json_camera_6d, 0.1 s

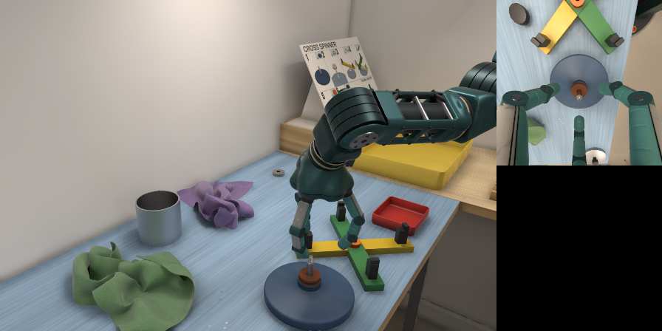R 118 125 652, 1 92 39, 33 37 -87, 68, tips 0 -42 152, 37 21 152, -37 21 152. Camera 487, 0 -92 -39
{"arm": {"position": [0.118, 0.125, 0.652], "rotation": [0.944, -0.136, 0.299, 0.328, 0.370, -0.869], "gripper": 0.068, "thumb": [0.000, -0.042, 0.152], "index": [0.037, 0.021, 0.152], "middle": [-0.037, 0.021, 0.152]}}

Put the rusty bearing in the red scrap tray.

{"arm": {"position": [0.109, 0.130, 0.643], "rotation": [0.945, -0.132, 0.300, 0.328, 0.368, -0.870], "gripper": 0.068, "thumb": [0.000, -0.043, 0.152], "index": [0.036, 0.021, 0.152], "middle": [-0.037, 0.021, 0.152]}}
